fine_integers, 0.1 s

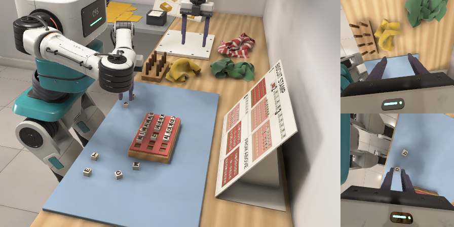R 268 -50 59, 0 0 -100, 99 15 0, 27. L 482 226 204, 0 0 -100, 100 -2 0, 77. Base. Camera 602 -1035 664, -13 83 -55, 98 19 5
26818,-5028,5895,20405,23843,-7,2696,48157,22639,20390,-22393,-22030,-34,7655,0,0,0

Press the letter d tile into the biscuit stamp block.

26812,-4976,5602,20426,23816,7,2696,48135,22668,20405,-22394,-22024,-49,7655,9,7,2
